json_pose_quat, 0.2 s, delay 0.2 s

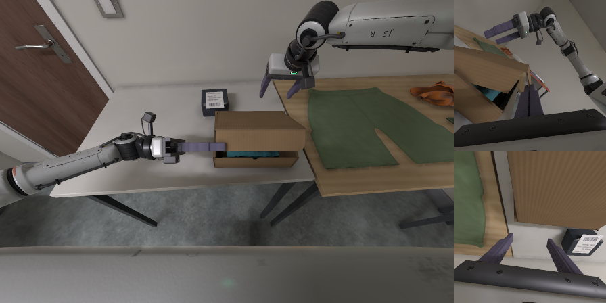R 644 -179 155, 45 1 -89, 3 100 2, 92. L 402 18 147, 1 -100 0, -61 0 79, 2. Base. Head 0 54. Camera 143 0 488, 58 0 -81, 0 -100 0
{"right": {"position": [0.644, -0.179, 0.155], "rotation": [0.231, 0.016, 0.973, 0.009], "gripper": 0.092}, "left": {"position": [0.402, 0.018, 0.147], "rotation": [0.670, 0.670, -0.224, 0.229], "gripper": 0.002}, "base": [0.000, 0.000, 0.000], "head": [0.001, 0.949]}

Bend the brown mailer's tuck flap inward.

{"right": {"position": [0.654, -0.134, 0.136], "rotation": [0.211, 0.010, 0.977, 0.007]}, "left": {"position": [0.406, 0.018, 0.127], "rotation": [0.629, 0.630, -0.320, 0.324]}, "head": [-0.001, 0.947]}
